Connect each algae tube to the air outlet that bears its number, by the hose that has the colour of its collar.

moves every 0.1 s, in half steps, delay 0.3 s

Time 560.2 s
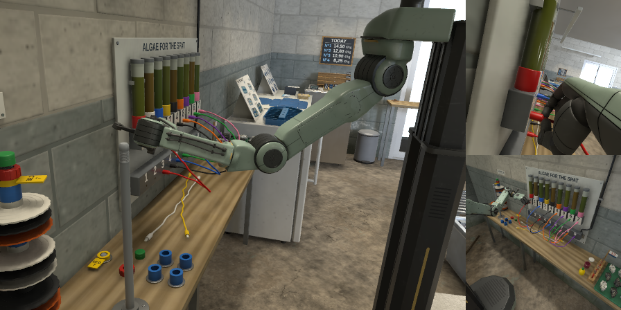C519 R442591543475578558533451580000t518547627i525567631m508554576r487550568e531580506

hold
hold
hold
R473502492
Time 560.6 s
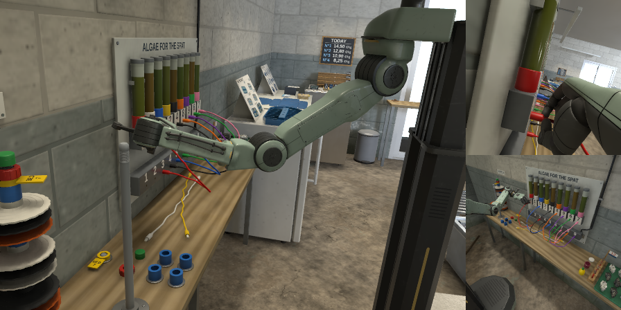C519 R442591543475578558533451580000t518548627i524567631m508554576r487551567e531579506

R469502492
hold
R473502492
R485502495
R496500497
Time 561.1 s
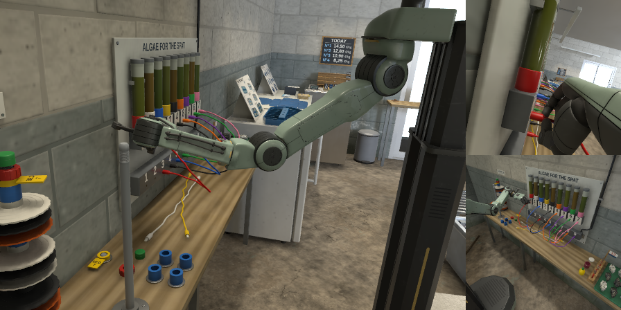C519 R442591543475578558534451580000t517548627i524568631m508554576r487551567e530578506

R502500498
R504500499
hold
hold
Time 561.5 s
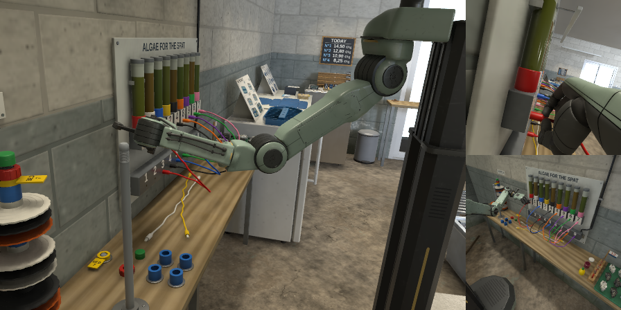C519 R442591543474578558533451581000t518548628i524567631m508554576r487551567e532581506

hold
Rt506520488i505478485r500501501
R500500498t505506495i502492493m500499505r500499505
R500500500t504491500i499509498m500501508r500496508
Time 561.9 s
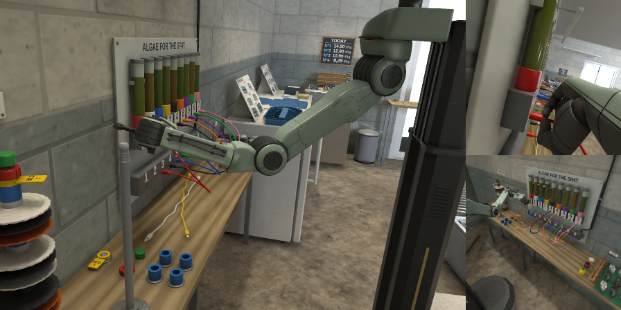C519 R443591543475578558532451581000t519547628i525567631m508554576r487551567e532581506

R503498496500498502500t503484503i498515500m500499511r500497509
R515484487500490502500t503483504i498517501m500499508r500499507
R529472477500482500500t501490502i499508501r500501504
R534462472500480500500t500498499m500500502
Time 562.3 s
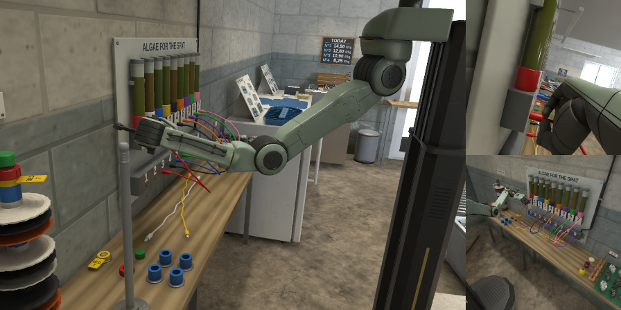C519 R443591543475578558532451581001t521542627i524571629m508554583r487548574e533582506

R533458470500478500500i500499500
R530466465500472498500
R531478459497468495500
R534494456495466495500
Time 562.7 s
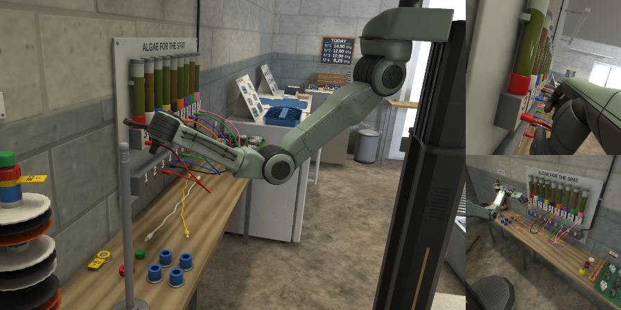C519 R448584537467578553521451585019t523530630i523583631m508552589r487548579e541591505

R538508457493464494500
R541520460491464492500
R541526460491466492500
R543536460491466492500
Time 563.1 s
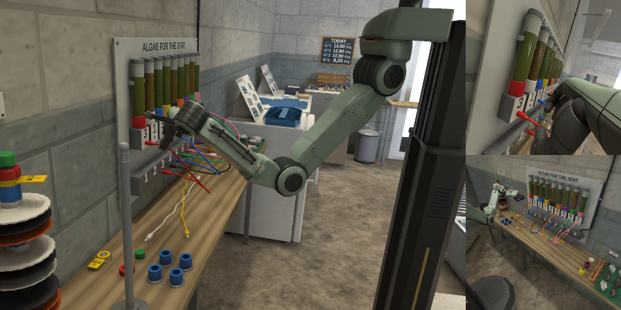C519 R454580529459580543501453588018t522530629i523582630m508552590r487548580e549597504

R545544460491466492500
R549550463491466492500
R551554464491466492500
R550562466489464494500
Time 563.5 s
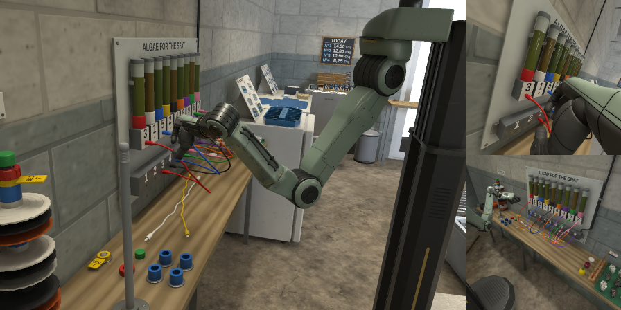C519 R463586519454585525474460588018t522530629i523582630m508552590r487548580e561607506

R550568466489464494500
R552570468491466494500
R551572470491466494500
R548572473489464494500
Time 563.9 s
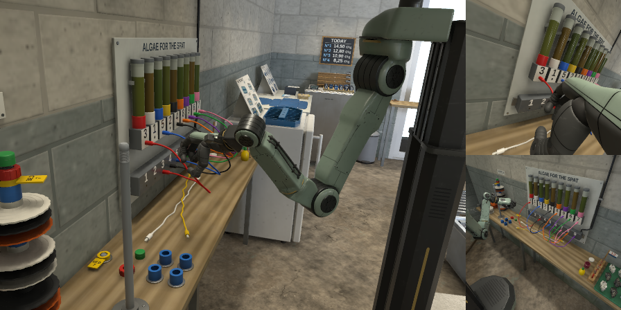C519 R476601509454589505447468578018t522530629i523582630m508552590r487548580e582618514

R546570477489464494500
R543564480489464492500
R538562483489466492500
R533556489491466494500
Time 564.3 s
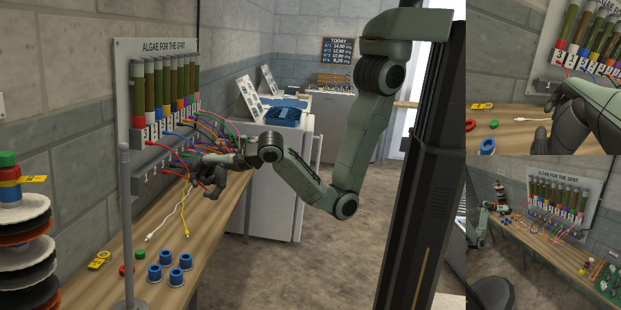C519 R486615502459591489428475565018t522530629i523582630m508552590r487548580e597622521

R528552494491464494500
R523546497489464492500
R518542502489466492500
R513538507489466492500
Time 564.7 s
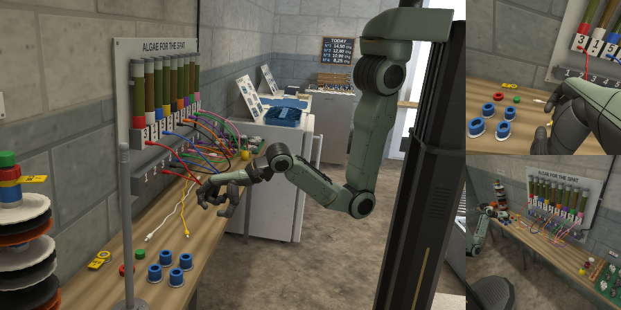C519 R495628498469591473412484545018t522530629i523582630m508552590r487548580e612623528

R509536508489466492500
R501532513489466492500
R494534521489466492500
R474534537489468494500
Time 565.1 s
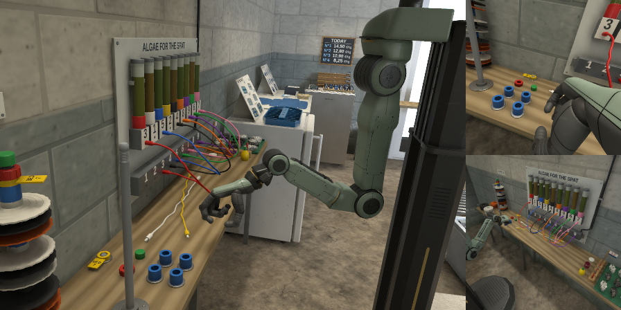C519 R500638497484590460402492521018t522530629i523582630m508552590r487548580e618623529

R454532554491472494500
R437524567495482497500
R426516570
R422512570
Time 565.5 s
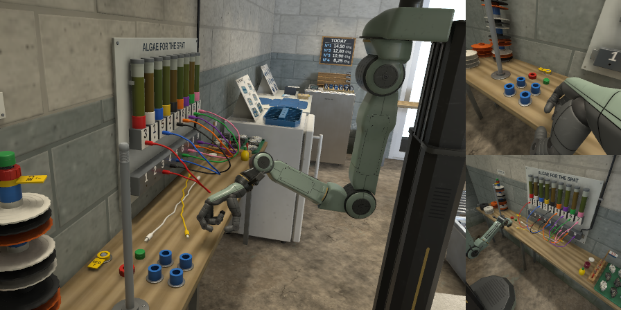C519 R499645502501587450400498496018t522530629i523582630m508552590r487548580e610623528

R425512564
R436510550
R450508534
R472504517
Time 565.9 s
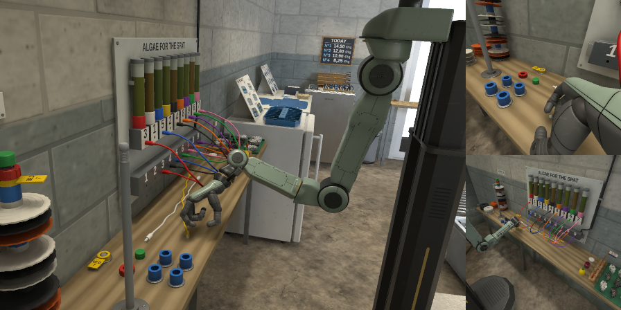C519 R481650518506585448401500487018t522530629i523582630m508552590r487548580e586620535

R493500505502500500500
hold
hold
hold
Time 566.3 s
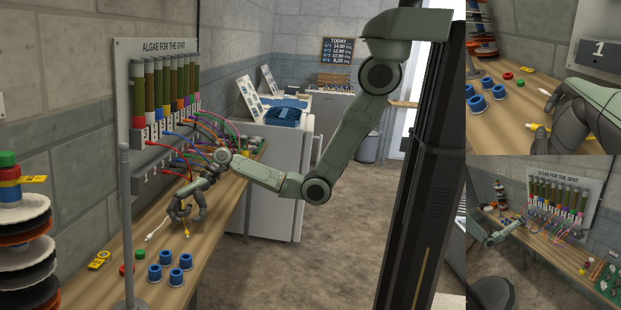C519 R472652525506585448401500487018t522530629i523582630m508552590r487548580e580618538

R499516494499492504500t500502500i500498500
R499532487500482508500t500504499i501495500
R498538489500482508500
R498534491498486508500t500503500i501495500
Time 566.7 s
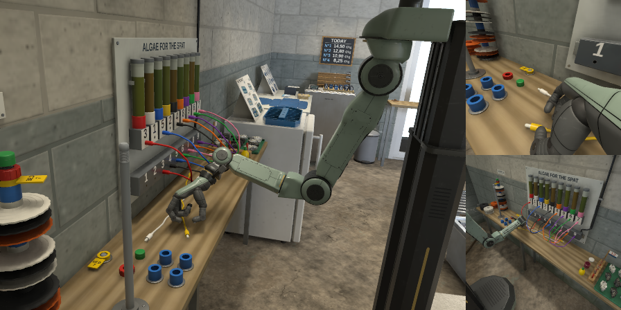C519 R473652525506586449401499487018t522530629i523582630m508552590r487548580e580618538

R501528496499492504500t500502500i500495500
R500520500t500502500i500495500
R500510500t500503500i500495500
R500506500500500500500t499503500i501495500
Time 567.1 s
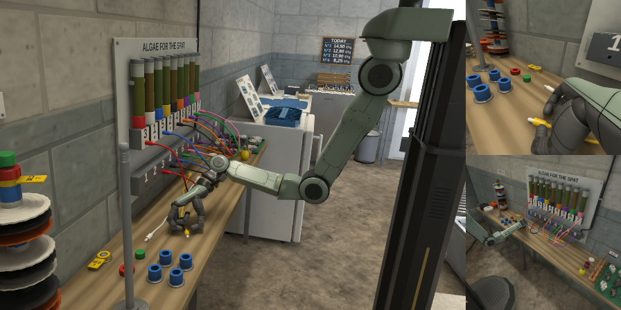C519 R472659522507586449403494475012t522534629i524577631m508552590r487548580e578617538

Rt499503501i501495500
Rt499503501i501495500
Rt499499501i500499500
Rt499503499i500496498m500500499r500500499
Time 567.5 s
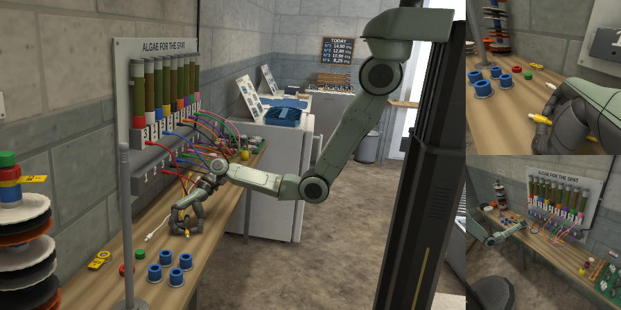C519 R472661522507586449404493474005t523537628i524571631m508552590r487548580e578617538

Rt499508497i501492496m500499496r500500496
Rt500511496i502489495
Ri502490495m500500496r500500496
Rt500510496i502490495m500500496r500500497
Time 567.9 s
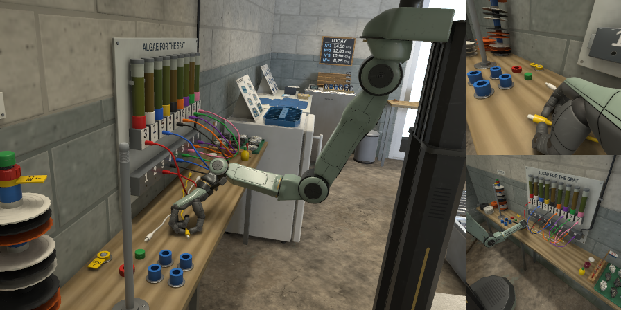C519 R472661522508586449404493474003t524538628i525568631m508552589r487548579e578617538

Rm500500496r500500497
Rm500500496r500501497
R502502498
R505484497m500500496r500501497
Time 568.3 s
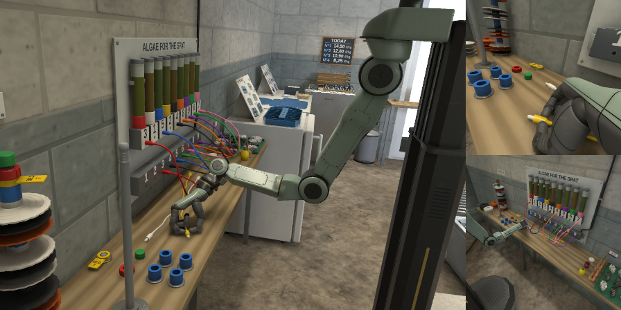C519 R472661522507586449404493474001t524539628i525566631m508552584r487549574e578617538

R512464492
R526456481i502491495m500501497r500501497
R541464468t501510496i502490495
R558478449m500502499r500502498
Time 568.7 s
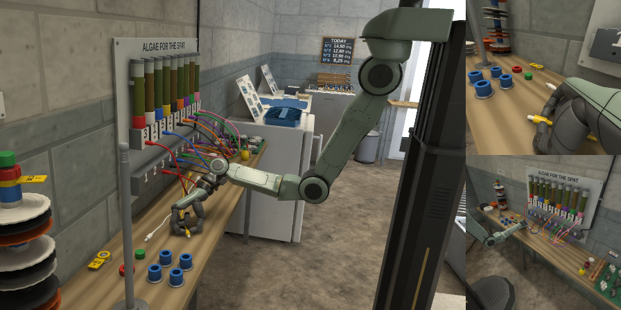C519 R473659522507586449404493474001t523539628i525566631m508552578r487550570e579617538

R573490435i501490494m500501499
R582494429
R580488429
R567464434498504500500
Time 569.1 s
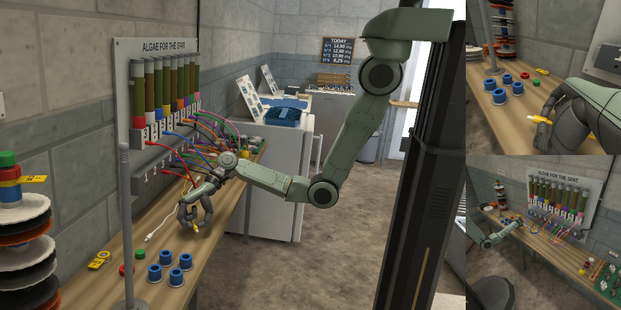C519 R483652513507586450404493474001t523539628i526566631m508554576r487552567e592621533

R546438446500508502500
R512416472499512504500
R483402494499514504500
R468398506499516504500
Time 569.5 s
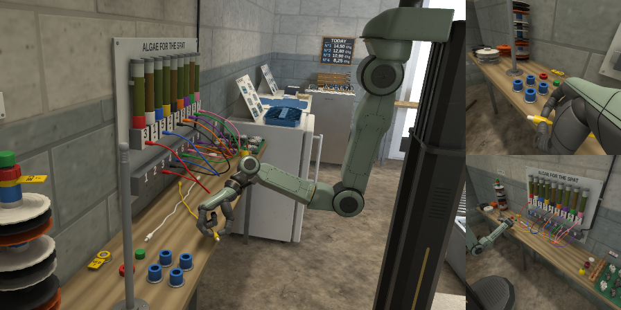C519 R499646498505586450403492477002t523539628i525566631m508554576r487552567e608623528

R463398509499516504500
R463398509499516504500
R463398511499516504500
R461400510499516504500
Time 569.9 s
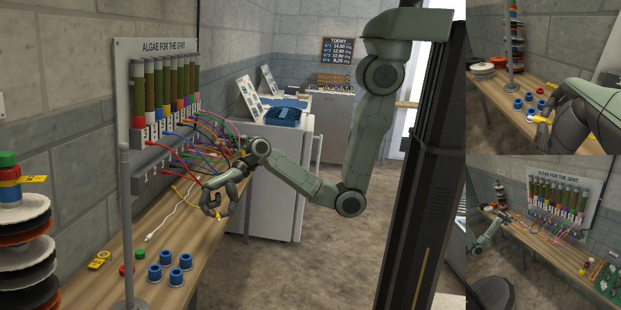C519 R496628497497586450401489487002t523539628i525566631m508554576r487552567e603623529

R459402512499516506500
R459402512499516506500
R458402514497516505500
R456402513497514505500
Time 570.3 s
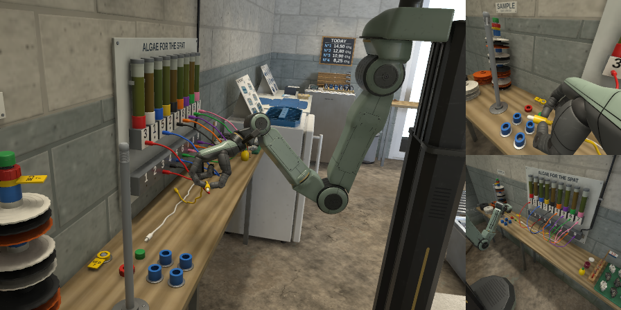C519 R488605499488586450401486500002t523539628i525566631m508554576r487552567e587620529

R454404515497514505500
R454404517495514505500t502507497i501493496
R453406519495514505500i501494497
R451406518494516507500t501505498i500496498
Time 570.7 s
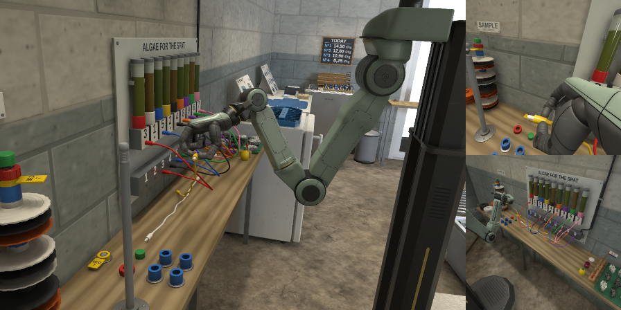C519 R477580502478584450403482513002t523539628i525566631m508554576r487552567e563611530

R449408520492516507500
R449410520492514507500
R447410520492514507500
R447408520492514509500i501495497
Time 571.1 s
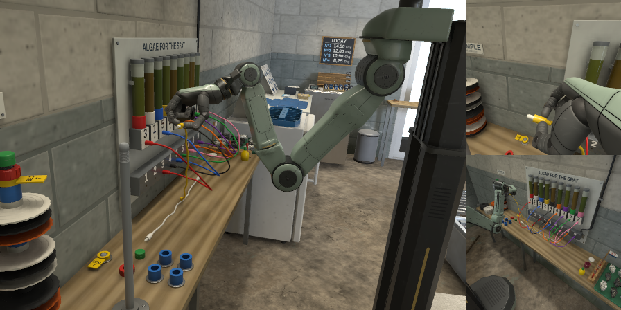C519 R465559506468580449406479525002t523539628i525567631m508554576r487552567e546599531

R446410522492516509500
R443414521492518509500t501506498i501494497
R441428518494520507500t501507497i501493496
R454482507503520507500t501509496i502492495
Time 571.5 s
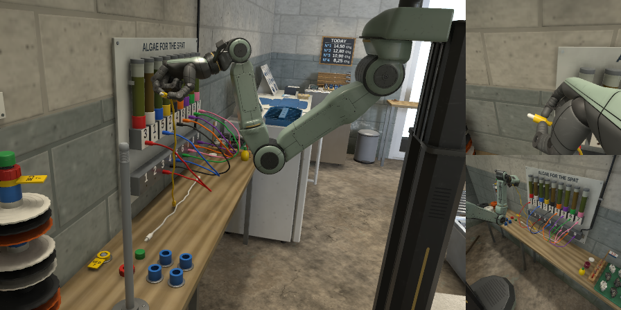C519 R453539511459575448410476536002t523539628i525567631m508554576r487552567e532585532

R472540496507520504500i502491495
R492572488510516502500t501510496i502490495
R507582485510510500500
R513586484511506498500t501509497i501492496
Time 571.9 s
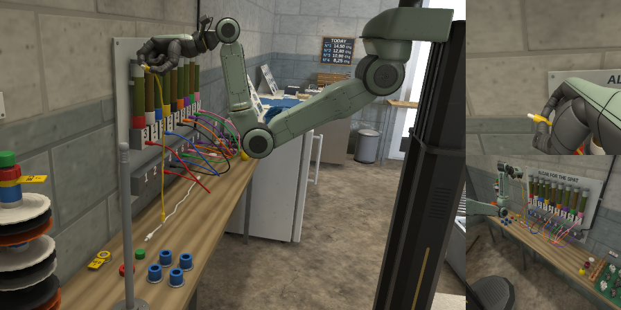C519 R441530514450573454417473549001t523540628i525567631m508554576r487552567e529580528

R515586485511504498500t501506498i501495497
R515584485509504498500t501504498i501496497
R515584487509504496500
R515584487509504496500
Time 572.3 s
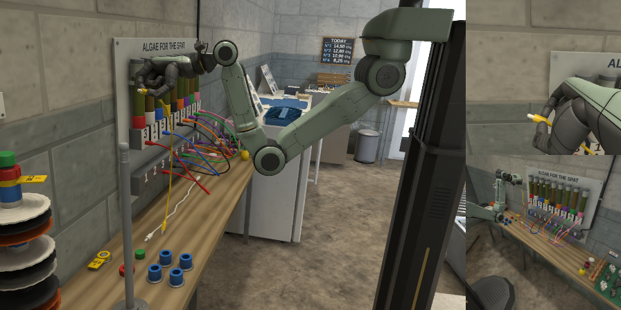C519 R442545512447576462420470552001t523540628i525566631m508554576r487552567e537590523

R515584489509506498500
R514584491509508498500
R516584493509512498500
R515584495508514500500
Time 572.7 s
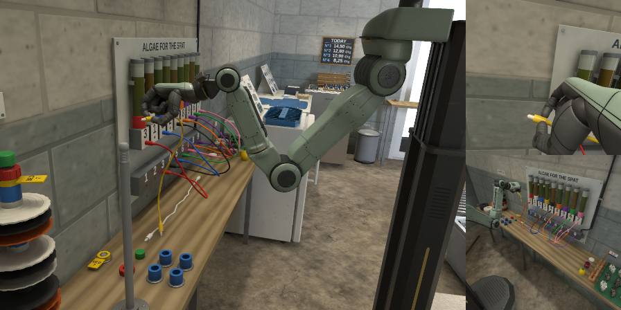C519 R446566509448580470421468553002t524539628i525567631m508554576r487552567e552604520

R515586499510516500500
R514596503510524502500
R515600507509530504500
R514594513509532506500t499506498i501494497
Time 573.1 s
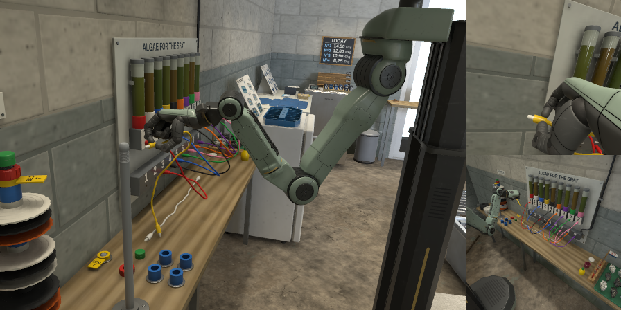C519 R449585508446582480426465558002t524539628i525567631m508554576r487552567e566612518

R510586519507536506500t499507498i501493497
R508578522507538506500t499508497i501492496
R507570524507538508500t500507497
R506564530507536508500t501508497
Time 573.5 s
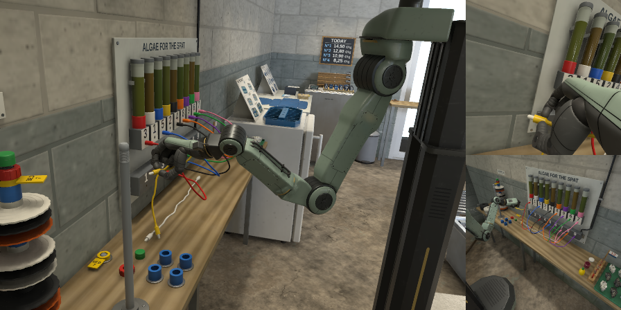C519 R452606511441581499442458570002t523539628i525567631m508554576r487552567e578617516

R505556536505536505500t501509496i502491495
R502544541504536503500t501510496i502490495
R499532545504532503500t501511495
R498524549502530502500
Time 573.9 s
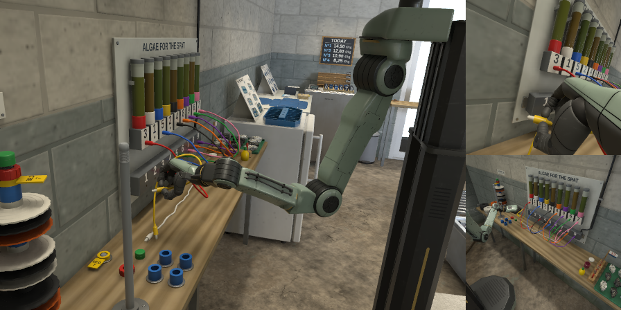C519 R453620517439577518463453580002t522539629i525567631m508554576r487552567e579617515

R498516551502530500500t501508497i501492496
R496510556500528498500t501506497i501493496
R494504560500528500500t501506498i501494497
R493502562500528500500
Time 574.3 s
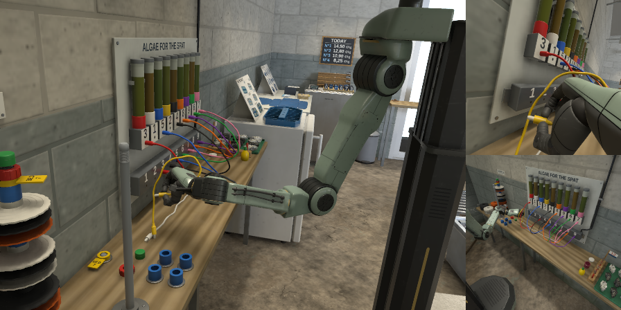C519 R453628527443575534485450585002t522539629i525566631m508554576r487552567e573615513

R493502562500528500500
R493502562500528500500
R495500562500528500500
R497500554500524500500
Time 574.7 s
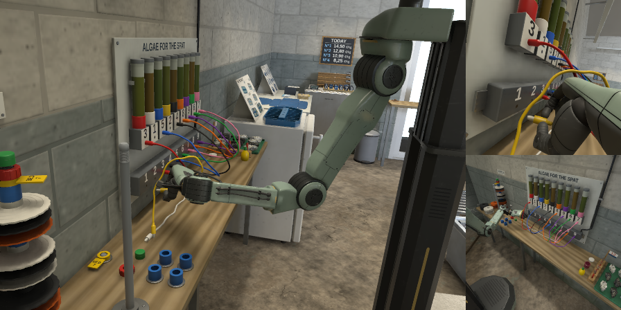C519 R453629541452575546504450586002t522539629i525566631m508554576r487552567e565611514

R495502544500520500500
R496502530500512500500
R499500516498506500500
hold
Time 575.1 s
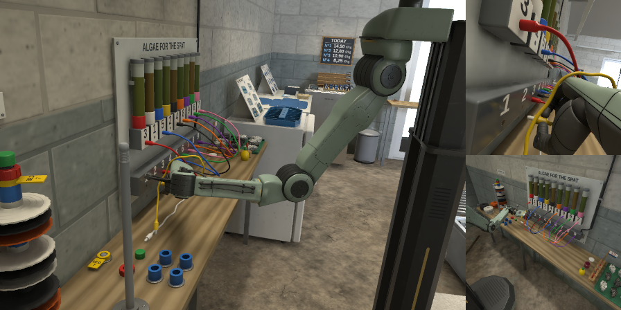C519 R452629554462575555522450584002t522539629i525566631m508554576r487552567e555605516

hold
R500498500500500500500
hold
hold
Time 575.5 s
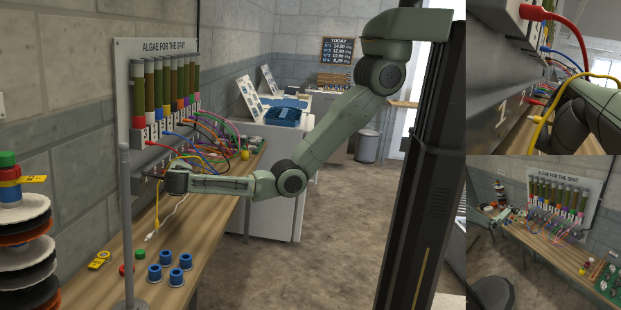C519 R452630559466575557527450582002t522539629i525566631m508554576r487552567e551602517

hold
hold
R493500503501500504500
R487500505502500509500
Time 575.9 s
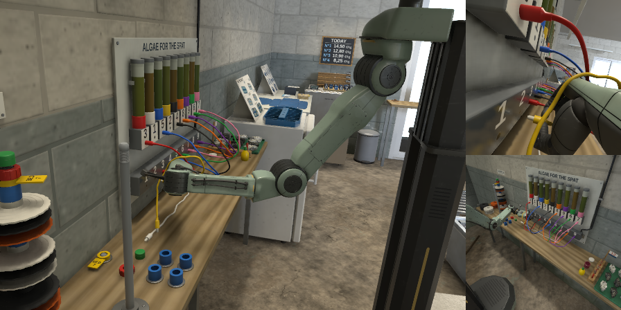C519 R452630559466575557527450582002t522539629i525566631m508554576r487552567e551602517

R482500508502500509500
R480500508
R480498506500500502500
R483498505
